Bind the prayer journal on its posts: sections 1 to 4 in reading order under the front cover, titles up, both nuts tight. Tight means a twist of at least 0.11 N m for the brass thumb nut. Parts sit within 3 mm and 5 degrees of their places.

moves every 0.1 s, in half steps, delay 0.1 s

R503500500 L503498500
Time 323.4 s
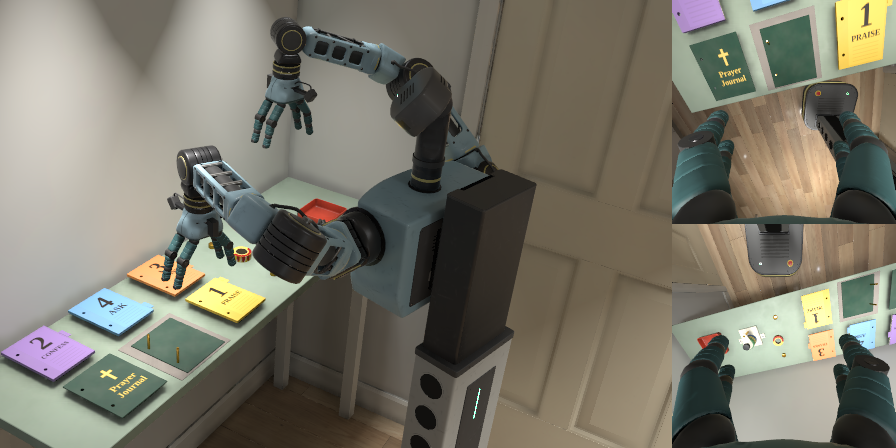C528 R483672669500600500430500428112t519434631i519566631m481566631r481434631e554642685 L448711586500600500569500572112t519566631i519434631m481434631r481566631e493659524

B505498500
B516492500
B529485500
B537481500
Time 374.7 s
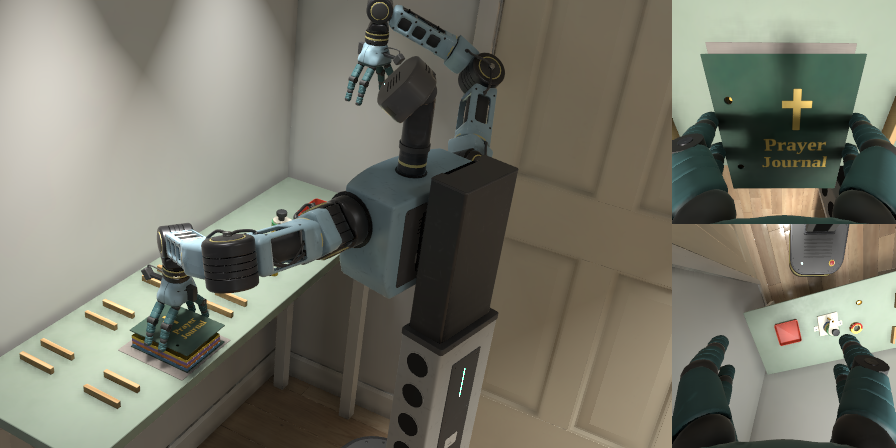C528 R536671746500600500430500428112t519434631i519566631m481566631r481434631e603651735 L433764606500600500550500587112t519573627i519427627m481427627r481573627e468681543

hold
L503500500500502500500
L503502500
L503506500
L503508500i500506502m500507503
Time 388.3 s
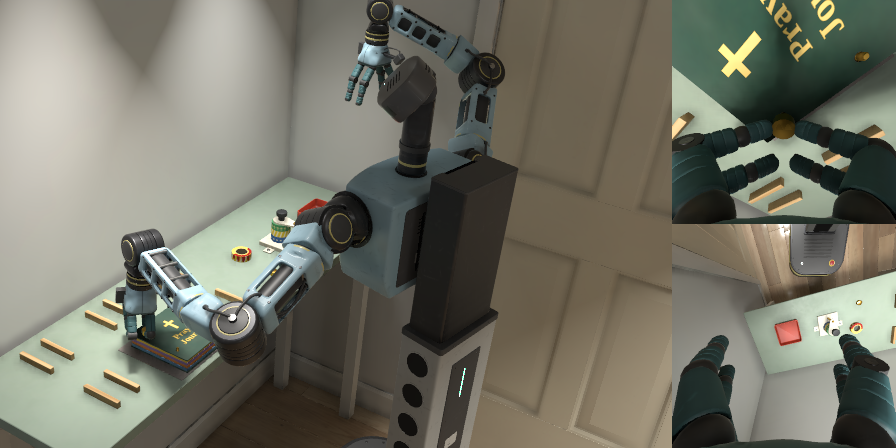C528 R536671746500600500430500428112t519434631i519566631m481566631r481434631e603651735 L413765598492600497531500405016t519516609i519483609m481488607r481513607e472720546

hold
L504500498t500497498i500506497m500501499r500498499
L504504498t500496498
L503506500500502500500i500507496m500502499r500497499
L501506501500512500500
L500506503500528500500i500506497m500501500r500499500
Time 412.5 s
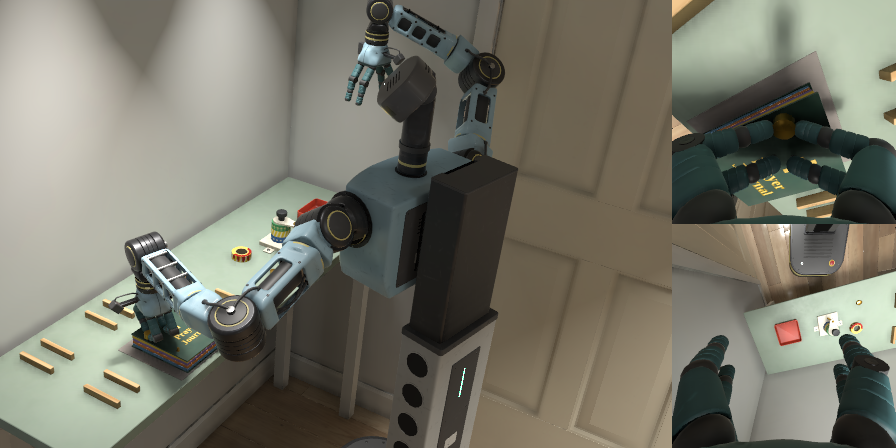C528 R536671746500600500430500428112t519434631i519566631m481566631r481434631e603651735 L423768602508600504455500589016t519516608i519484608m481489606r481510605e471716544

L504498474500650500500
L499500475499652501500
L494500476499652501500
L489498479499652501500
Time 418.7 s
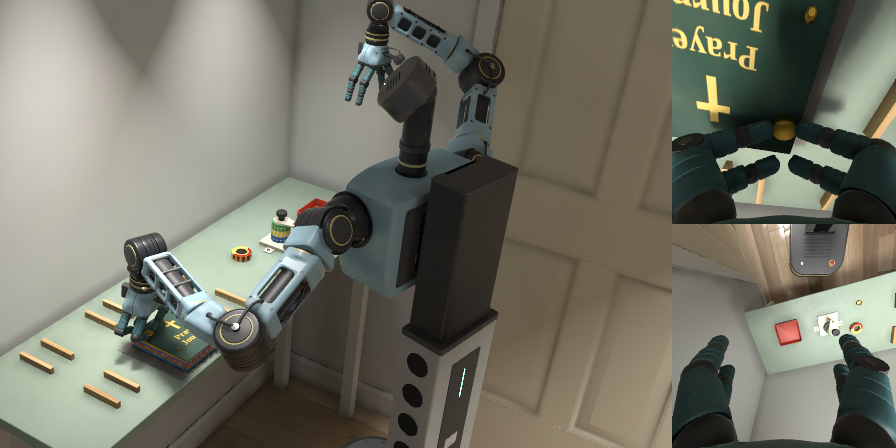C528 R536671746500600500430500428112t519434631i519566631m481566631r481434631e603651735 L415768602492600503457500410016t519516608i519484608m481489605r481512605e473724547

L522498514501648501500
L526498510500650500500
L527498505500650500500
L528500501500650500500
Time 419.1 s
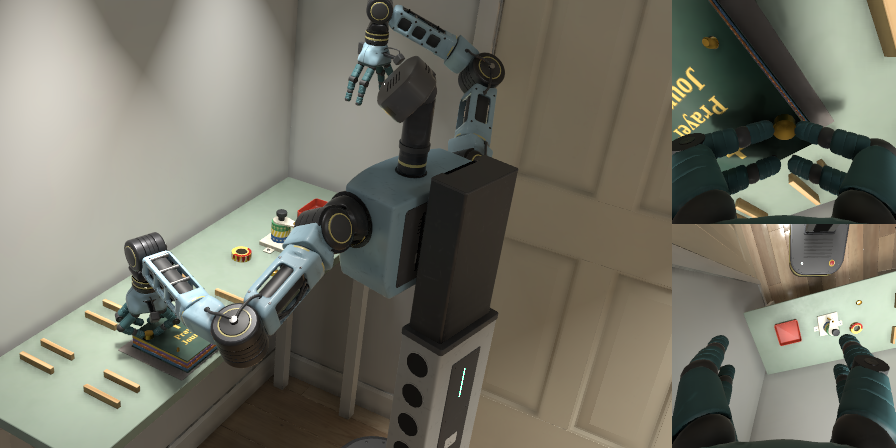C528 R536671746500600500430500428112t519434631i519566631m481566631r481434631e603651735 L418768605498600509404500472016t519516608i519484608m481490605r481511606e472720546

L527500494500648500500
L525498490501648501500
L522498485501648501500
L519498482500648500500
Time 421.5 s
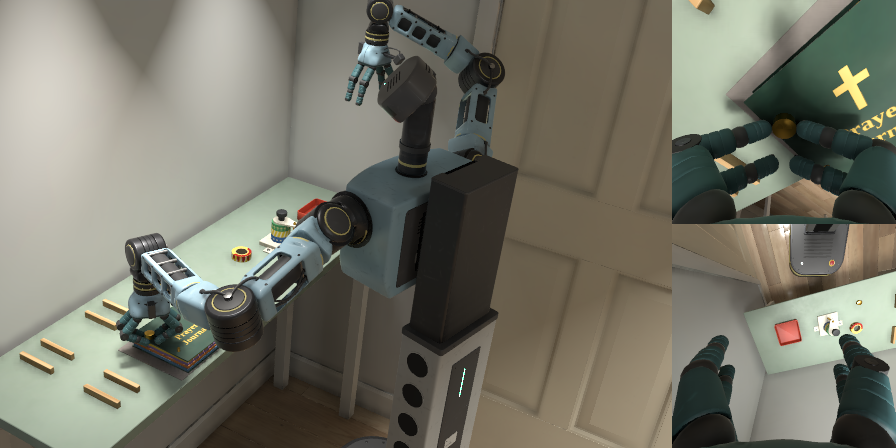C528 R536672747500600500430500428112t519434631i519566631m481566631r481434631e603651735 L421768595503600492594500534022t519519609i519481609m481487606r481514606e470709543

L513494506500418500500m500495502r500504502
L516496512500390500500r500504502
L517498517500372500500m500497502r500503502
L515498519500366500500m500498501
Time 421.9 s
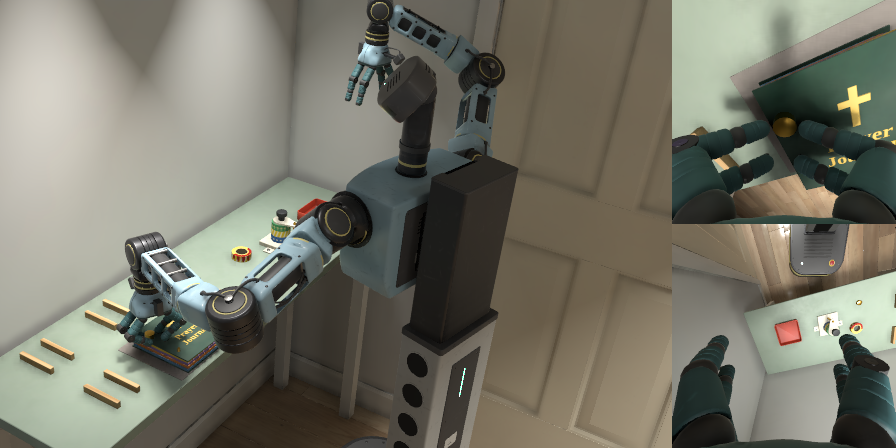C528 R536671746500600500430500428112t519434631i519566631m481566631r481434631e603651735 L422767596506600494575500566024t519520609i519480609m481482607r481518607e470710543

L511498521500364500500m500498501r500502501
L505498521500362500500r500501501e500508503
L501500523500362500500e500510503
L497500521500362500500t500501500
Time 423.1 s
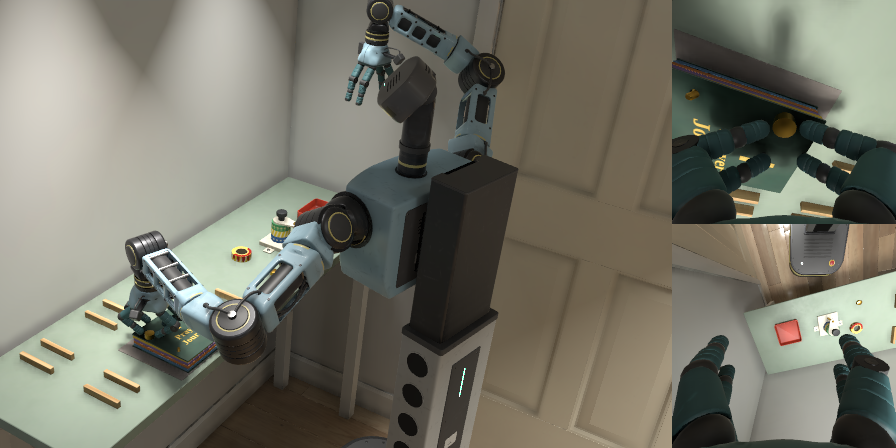C528 R536671746500600500430500428112t519434631i519566631m481566631r481434631e603651735 L420767605501600508401500510025t519521609i519480609m481479609r481520609e472719545

hold
L501502499500496500500
hold
hold
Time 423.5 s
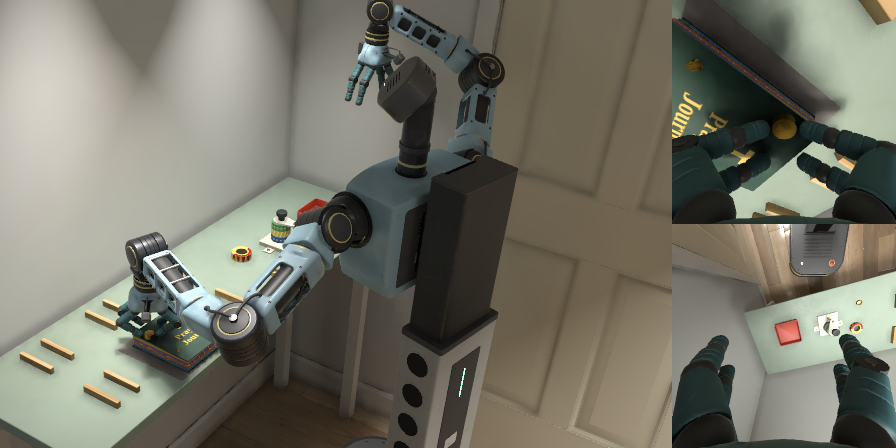C528 R536671746500600500430500428112t519434631i519566631m481566631r481434631e603651735 L419768605499600509401500488025t519521609i519480609m481479609r481520609e472720545

hold
Lt500499501i500499501
hold
hold
L503500500
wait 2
Lt500495500i500505500m500505500r500495500
hold
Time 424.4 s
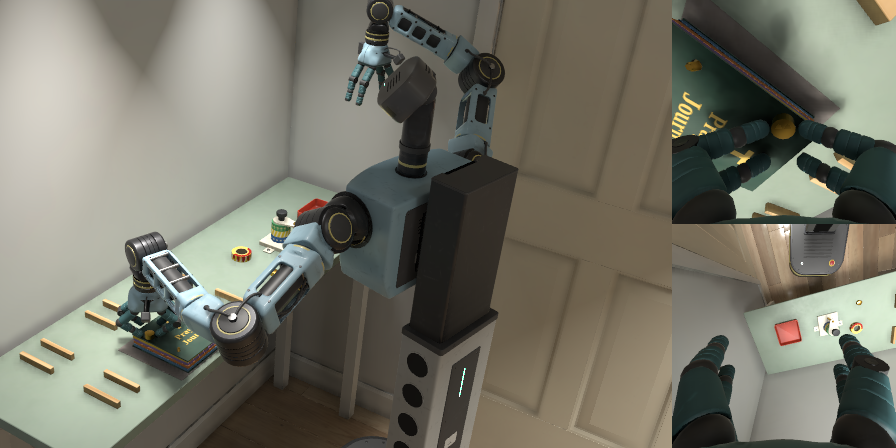C528 R536671746500600500430500428112t519434631i519566631m481566631r481434631e603651735 L418768605499600508401500488024t519520609i519480609m481480609r481520609e472720545

Lt500495500i500505500m500505500r500495500
L503500500t500500499i500499500m500505500r500495500
Lt500500499m500505500r500495500
Lm500505500r500495500
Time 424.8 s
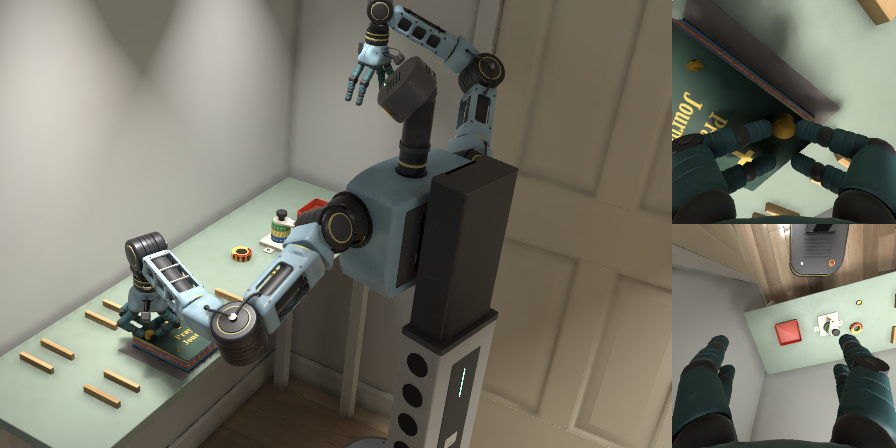C528 R536671746500600500430500428112t519434631i519566631m481566631r481434631e603651735 L419768605499600508401500488018t519517609i519482609m481486609r481514609e472720545

Lm500505500r500495500
Lm500505500r500495500
Lm500505500r500495500
L504500498500502500500m500505500r500495500
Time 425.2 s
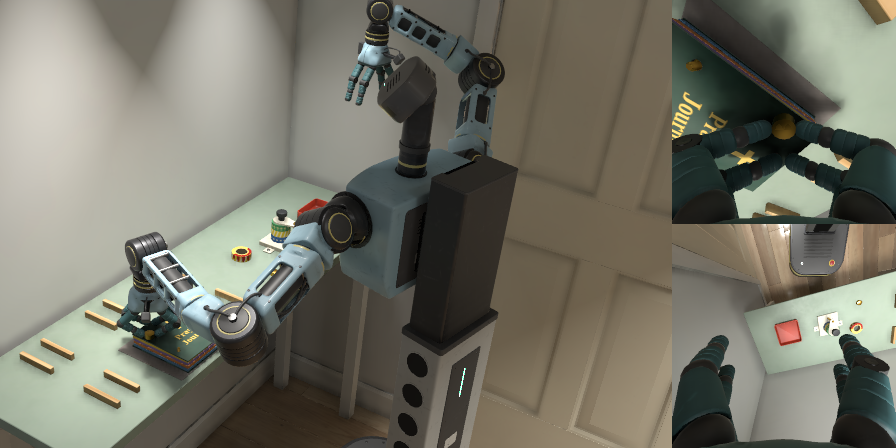C528 R536671746500600500430500428112t519434631i519566631m481566631r481434631e603651735 L419768605499600509401500488019t519517609i519482609m481492609r481508609e472720545

Lt500497499i500504498m500503498r500497498
Lt500492495i500512492m500509491r500491491
L503502500t500488491i500518486m500515484r500485484
Lt500487490i500518486m500516484r500484484
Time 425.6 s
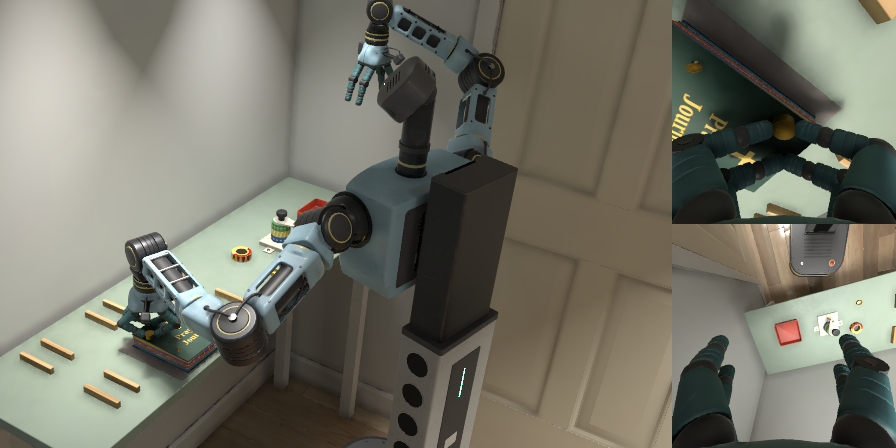C528 R536672747500600500430500428112t519434631i519566631m481566631r481434631e603651735 L419768605499600508401500489015t519516608i519484608m481495607r481505607e472720545

Li500518486
Lm500515487
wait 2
L506498500501516501500
L508498500501532501500
L510498498500546500500t500489493i500516488
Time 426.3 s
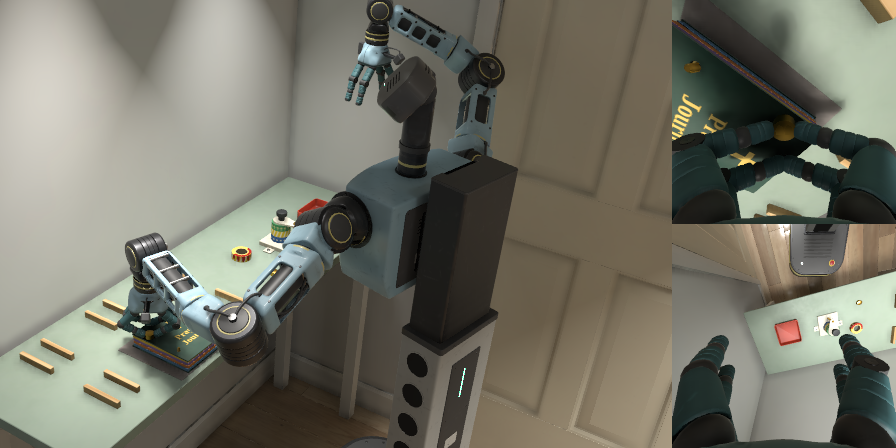C528 R536671746500600500430500428112t519434631i519566631m481566631r481434631e603651735 L419768605499600509400500490010t519513606i519487606m481496606r481504606e472720545

L511498499500552500500
L510498498500552500500
L510500498500550500500
L508500497500536500500
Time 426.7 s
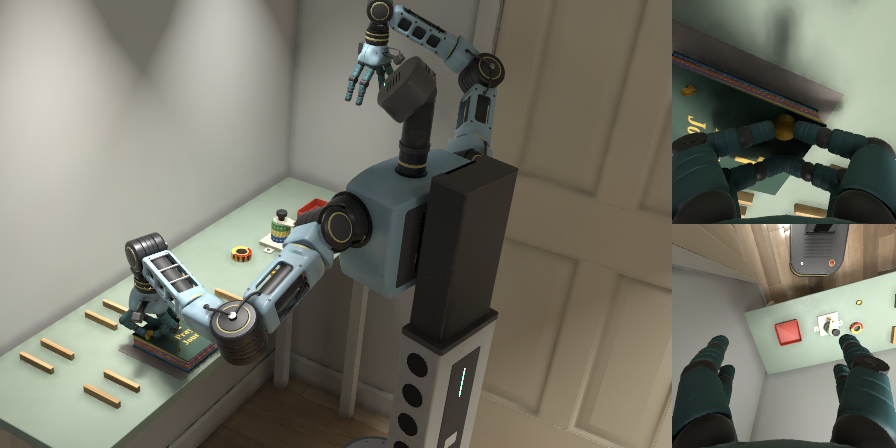C528 R536671746500600500430500428112t519434631i519566631m481566631r481434631e603651735 L420768605502600509401500517012t519514607i519486608m481496607r481504607e472719545

hold
Li500516487m500515486r500484486
hold
hold
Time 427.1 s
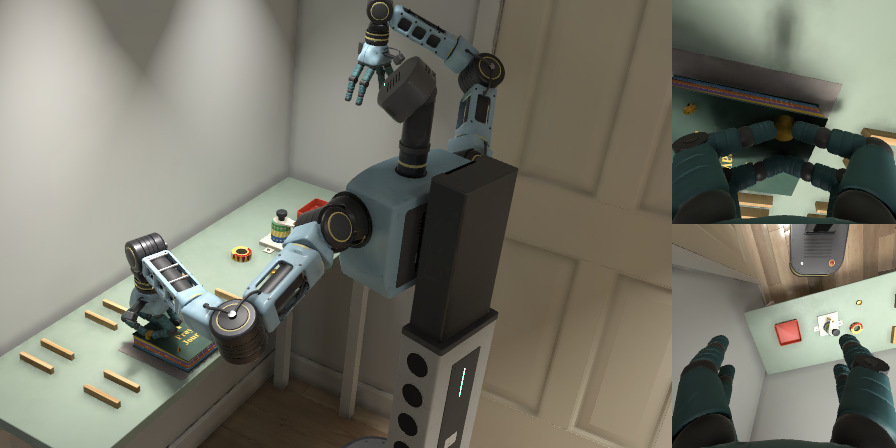C528 R536671746500600500430500428112t519434631i519566631m481566631r481434631e603651735 L421768604503600508405500532010t519513607i519487607m481496607r481504607e472718545

L506500500500516500500
L508500500500532500500
L510500498500546500500
L511500497501550501500
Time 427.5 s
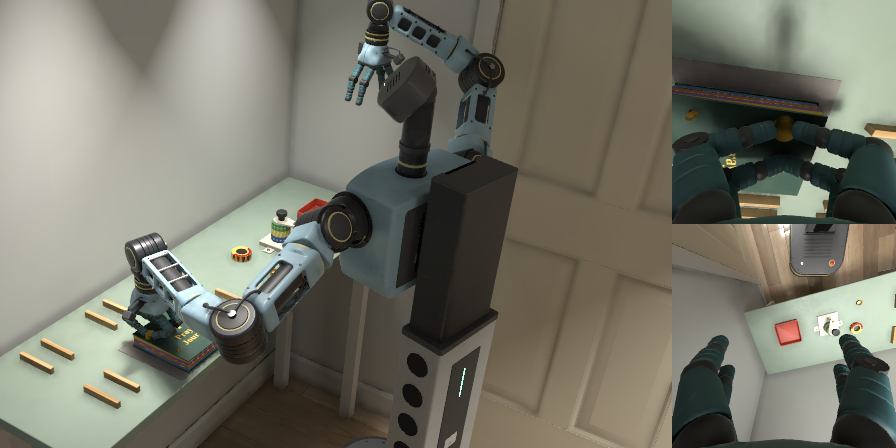C528 R536671746500600500430500428112t519434631i519566631m481566631r481434631e603651735 L421768604504600508409500542010t519513607i519487607m481496607r481504607e472718545

L510500495501552501500
L510500495500550500500
L508500497499536501500
hold
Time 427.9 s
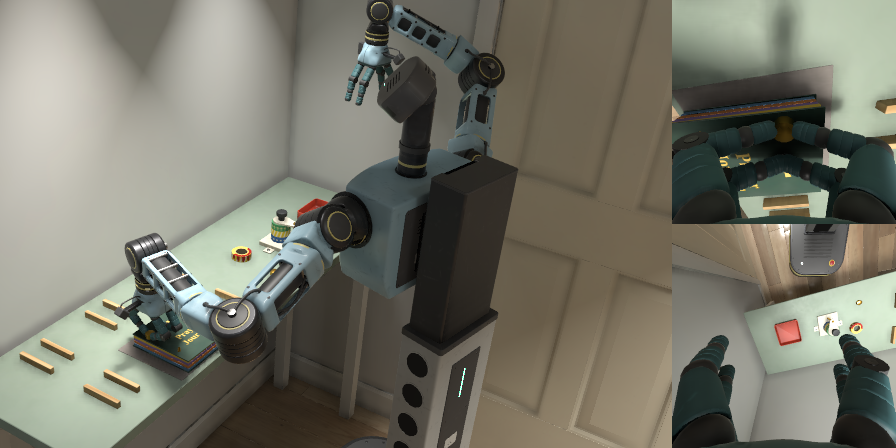C528 R536671746500600500430500428112t519434631i519566631m481566631r481434631e603651735 L422768604506600507424500565010t519513607i519487607m481496607r481503608e472717544

L506498500500508500500t500489492i500517485r500484484
hold
hold
hold
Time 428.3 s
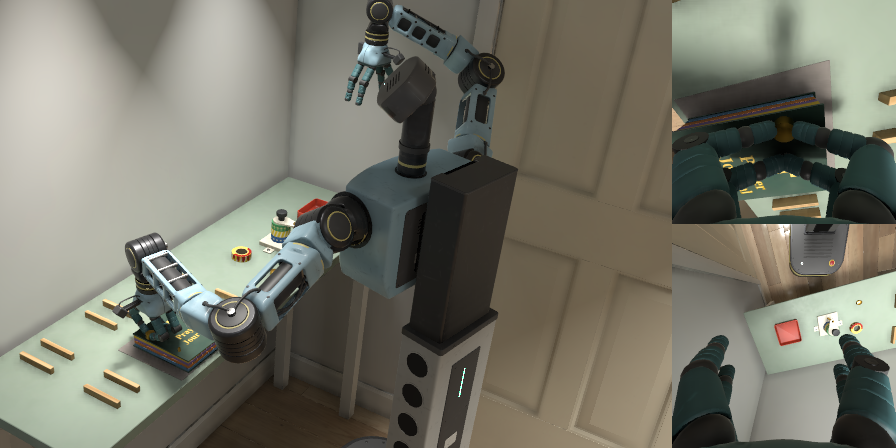C528 R535671746500600500430500428112t519434631i519566631m481566631r481434631e603651735 L423768603506600507428500569010t519513607i519487607m481495607r481504608e472716544

L506500500500510500500
L505500497499522501500e497488497
L507500495499532501500
L507500495499534501500
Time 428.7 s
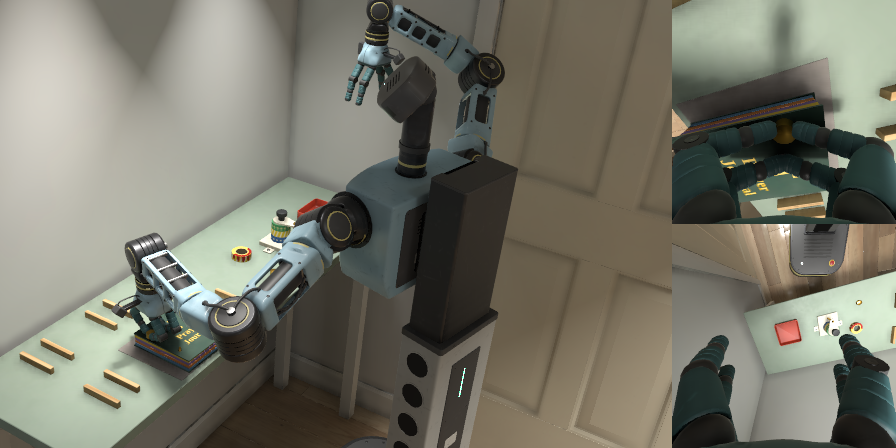C528 R536671746500600500430500428112t519434631i519566631m481566631r481434631e603651735 L423768603507600506433500574010t519513607i519487607m481496607r481503608e472716544

L507498495500536500500
L507498495500534500500
L507500495500524500500
L505500497500514500500
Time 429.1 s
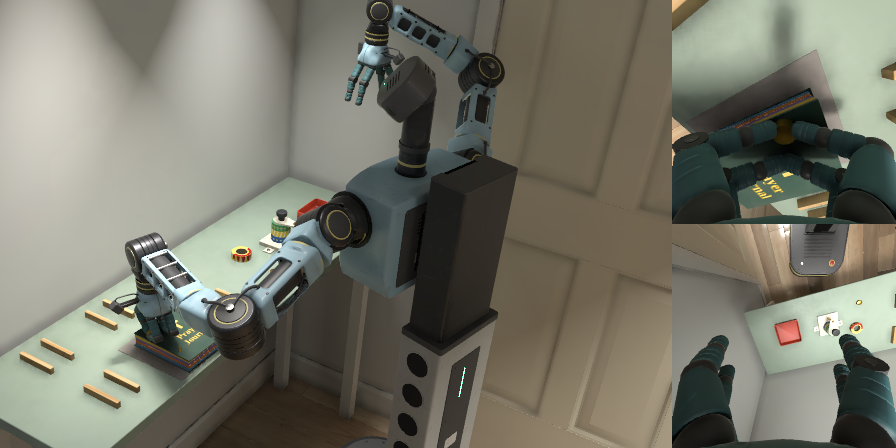C528 R535671746500600500430500428112t519434631i519566631m481566631r481434631e603651735 L423768602508600504448500586010t519513607i519487607m481496607r481504609e471714544

hold
hold
L506498500t500490494i500515488m500517485r500482482
Lt500494496i500506498m500517486r500483483
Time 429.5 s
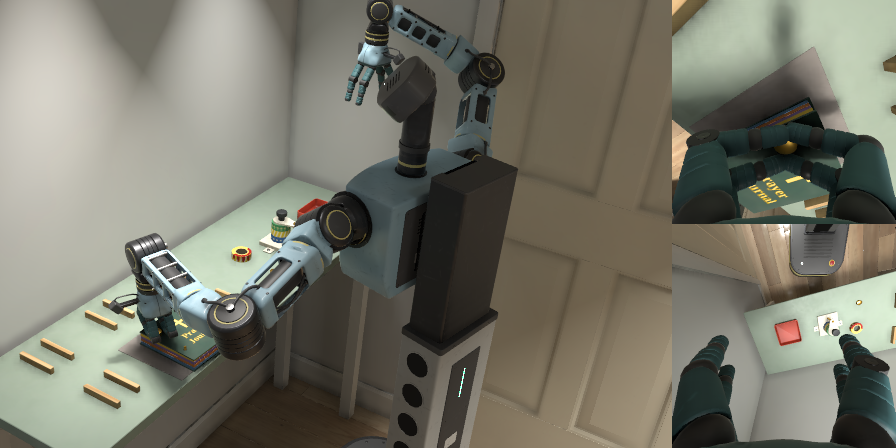C528 R536671746500600500430500428112t519434631i519566631m481566631r481434631e603651735 L424768602508600504452500588000t519507604i519497600m481496607r481505609e471714544

L503496500t500495498i500504500m500514489r500485486
L503494500t500502501i500496503m500503495r500496493
L503490500t500511503i500487506m500489500r500510498
L503486500t500513504i500484507m500484502r500515500
L503484500t500511503i500487505
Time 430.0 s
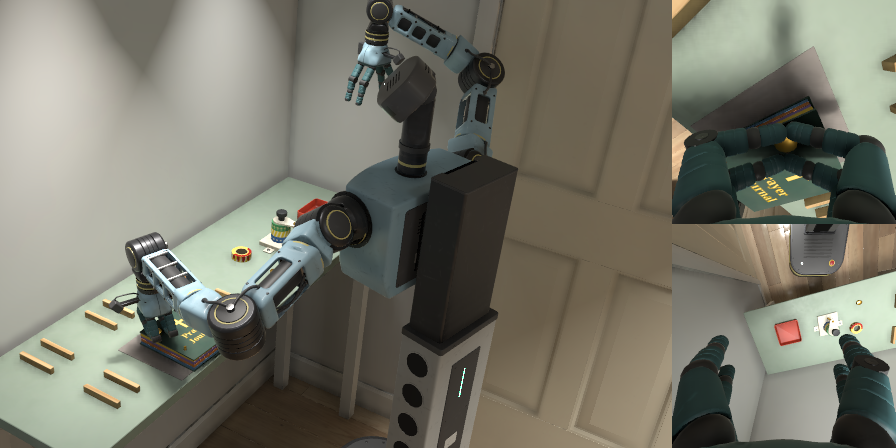C528 R536671746500600500430500428112t519434631i519566631m481566631r481434631e603651735 L424768602508600504452500588002t519510606i519493604m481493607r481507608e471714544

L501484499t500505501
L501486501500490500500
L502486504500474500500m500499500
L502488510500450500500
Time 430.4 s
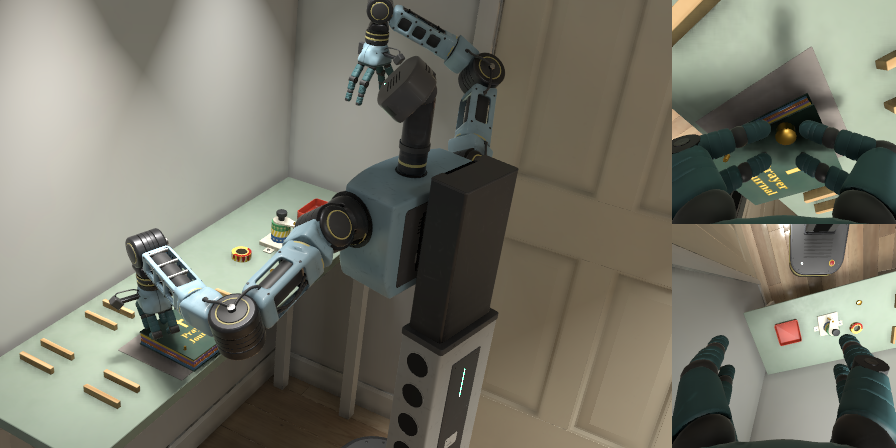C528 R536671746500600500430500428112t519434631i519566631m481566631r481434631e603651735 L424765602508600504451500587024t519521609i519480609m481480609r481520609e471714544

L502492515500422500500
L500496518500400500500
L500498518500388500500
L497498516500384500500
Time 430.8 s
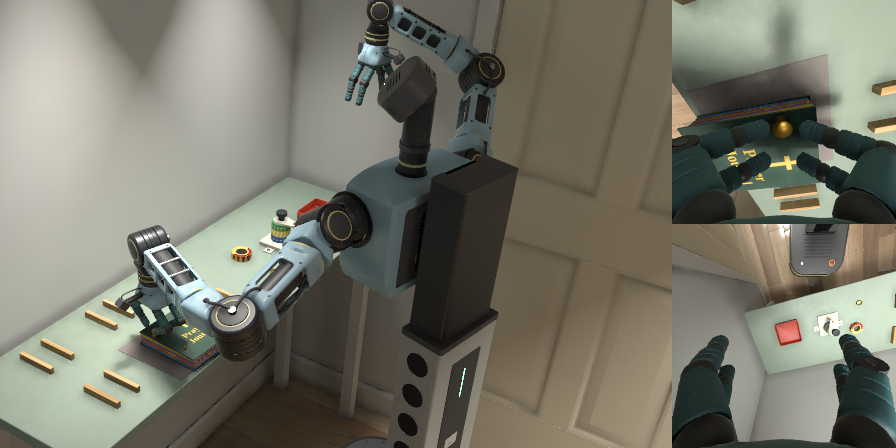C528 R536671746500600500430500428112t519434631i519566631m481566631r481434631e603651735 L424764604506600507423500564025t519521609i519480609m481480609r481520609e472716544

L494498510500382500500
L492498506500402500500
L496500502500438500500
hold
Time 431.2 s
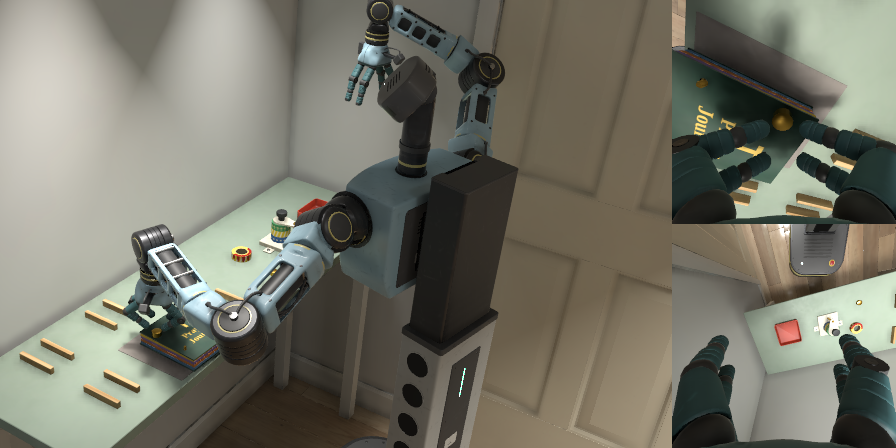C528 R536671746500600500430500428112t519434631i519566631m481566631r481434631e603651735 L423764607501600509400500504025t519521609i519480609m481480609r481520609e472719545

hold
hold
hold
L501506501
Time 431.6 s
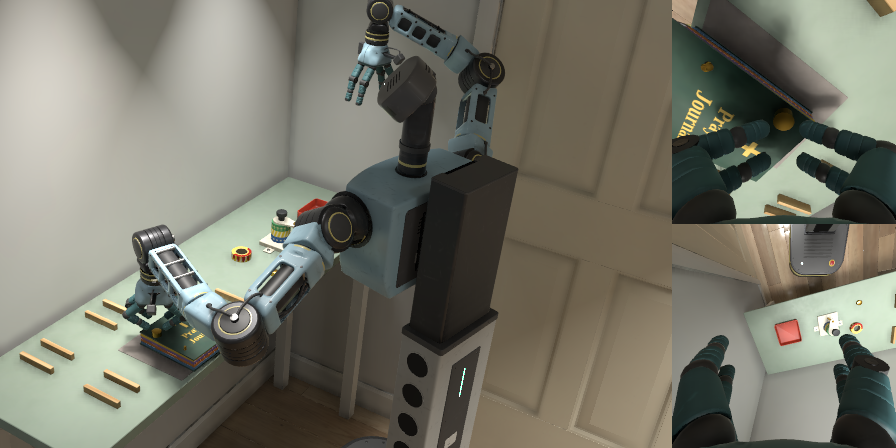C528 R536671746500600500430500428112t519434631i519566631m481566631r481434631e603651735 L422764607500600509400500492025t519521609i519480609m481480609r481520609e473719545

L503512503
L501518501
L503516500
L503514500
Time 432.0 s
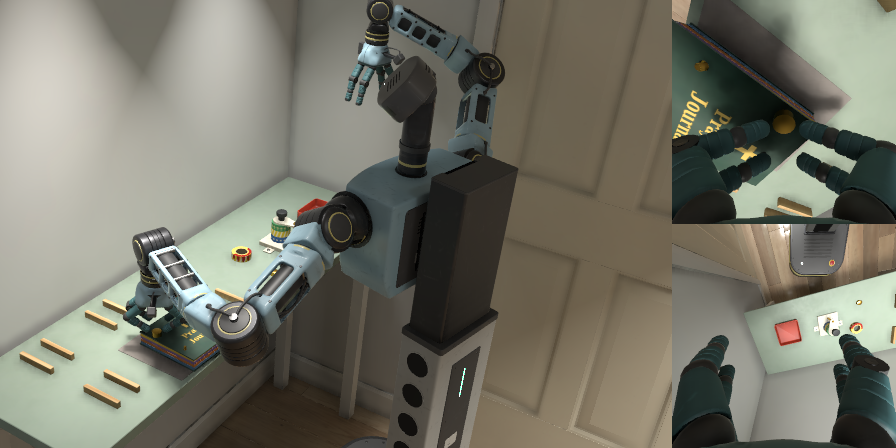C528 R536671747500600500430500428112t519434631i519566631m481566631r481434631e603651735 L422766607500600508400500492025t519521609i519480609m481480609r481520609e473719545

L503508500
hold
hold
L501500499
hold
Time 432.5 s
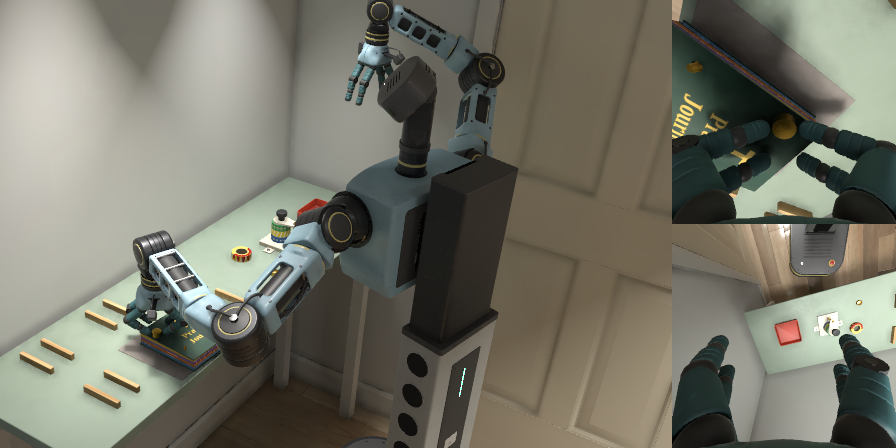C528 R536671747500600500430500428112t519434631i519566631m481566631r481434631e603651735 L422768607500600508400500492025t519521609i519480609m481480609r481520609e473720545

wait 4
Lt500495501i500505501m500505500r500495500
hold
Lt500495500i500505500m500505500r500495500
Lt500500499i500500499m500505500r500495500
Lm500505500r500495500
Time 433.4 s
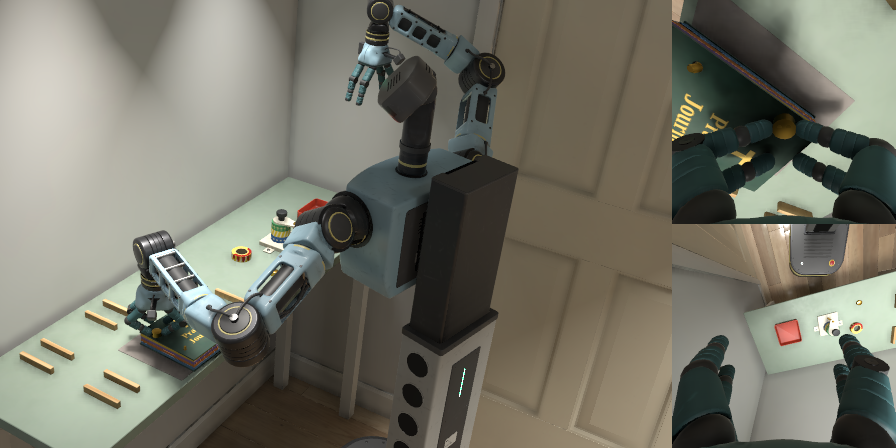C528 R536671747500600500430500428112t519434631i519566631m481566631r481434631e603651735 L422768607500600508400500492018t519517610i519483610m481484609r481516609e473720545

Lm500505500r500495500
Lm500505500r500495500
Lt500500501m500505500r500495500
L503500500501502501500i500500501m500505500r500495500
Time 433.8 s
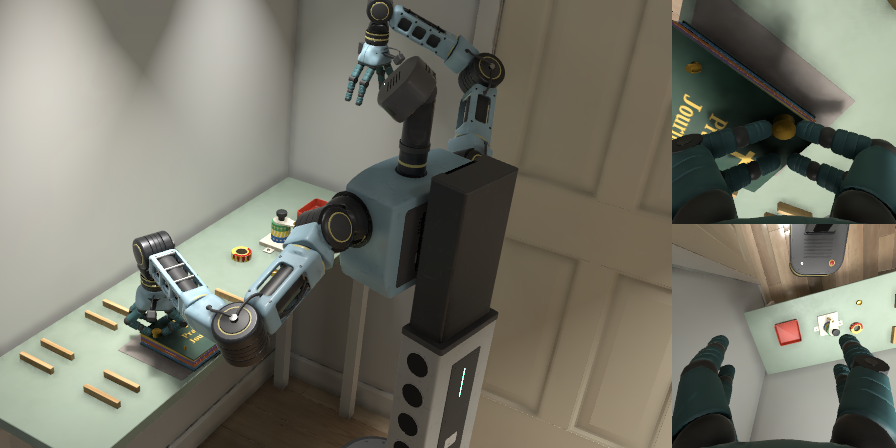C528 R536672747500600500430500428112t519434631i519566631m481566631r481434631e603651735 L422768607500600508400500492019t519518609i519482609m481490609r481510609e473720545

Lt500498499i500503499m500503498r500497498
Lt500493495i500511493m500509492r500491492
L503502500t500488491i500518486m500515485r500485485
Lt500488490i500518485m500516484r500484484
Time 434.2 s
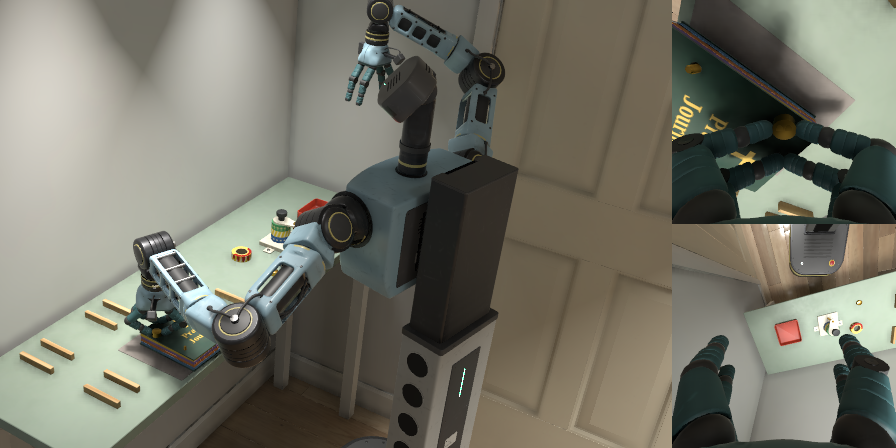C528 R536671746500600500430500428112t519434631i519566631m481566631r481434631e603651735 L422768607499600509400500493016t519516608i519484608m481494608r481506608e473720545

Lt500488491i500518485
Lt500488492i500518486m500515486r500485486
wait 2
L504500501500516500500
L507500501500532500500
L508500500500546500500
